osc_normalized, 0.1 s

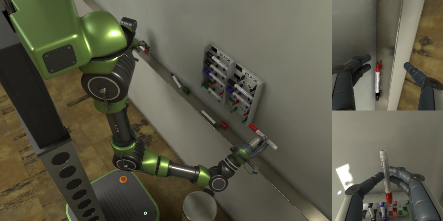R 556 -451 216, 100 -2 0, 0 1 -100, 8, tips 0 -16 144, 12 10 146, -12 10 147. L 562 493 38, 55 1 -84, -84 0 -55, 73, tips 0 45 146, 12 -44 147, -12 -45 146. Base. Camera -117 -799 1153, 36 56 -75, 83 -56 -2

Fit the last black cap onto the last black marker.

[0.000, 0.009, 0.004, 0.000, 0.000, 0.000, 1.00, 0.000, 0.000, 0.000, 0.000, 0.000, 0.000, 0.000, 0.000, 0.000, 0.000, 0.007, -0.004, 0.000, 0.000, 0.000, -0.16, 0.000, 0.000, 0.000, 0.000, 0.000, 0.000, 0.000, 0.000, 0.000, 0.000, 0.154, 0.000]
